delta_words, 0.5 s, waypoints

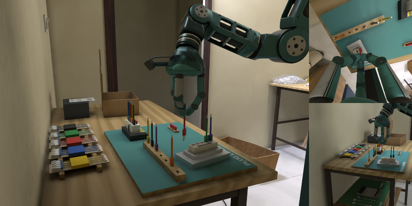R 78 154 615, 0 100 0, 47 0 88, 0, tips 0 -9 152, 7 4 152, -7 4 152. Base. Camera 302, 0 21 98, 100 1 0

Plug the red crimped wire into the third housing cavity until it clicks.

R right 39 up 4 away 3 cw 24 close 1t500505498i494496496m506497496
